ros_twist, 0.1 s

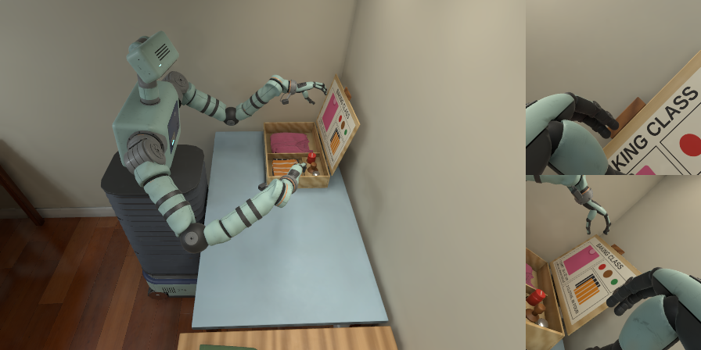R 571 -192 266, 32 49 -81, 44 68 58, 48, tips 12 9 104, 18 69 105, 4 69 106. L 700 221 357, 73 -1 -68, -68 0 -73, 54, tips 13 -6 104, 18 -73 105, 4 -72 105. Base. Camera 409 -979 1042, 3 72 -70, 100 -2 2

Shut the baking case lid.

right_twist: {linear: {x: 0.000, y: 0.000, z: 0.000}, angular: {x: 0.00, y: 0.00, z: 0.00}}
right_gripper: {position: 0.048}
right_thumb: {thumb_x: 0.000, thumb_y: 0.000, thumb_z: 0.000}
right_index: {index_x: 0.000, index_y: 0.000, index_z: 0.000}
right_middle: {middle_x: 0.000, middle_y: 0.000, middle_z: 0.000}
left_twist: {linear: {x: 0.100, y: 0.001, z: 0.048}, angular: {x: 0.04, y: 0.23, z: 0.08}}
left_gripper: {position: 0.055}
left_thumb: {thumb_x: 0.001, thumb_y: 0.011, thumb_z: 0.000}
left_index: {index_x: 0.000, index_y: -0.011, index_z: 0.000}
left_middle: {middle_x: 0.000, middle_y: 0.000, middle_z: 0.000}
cmd_vel: {linear: {x: 0.000, y: 0.000}, angular: {z: 0.00}}
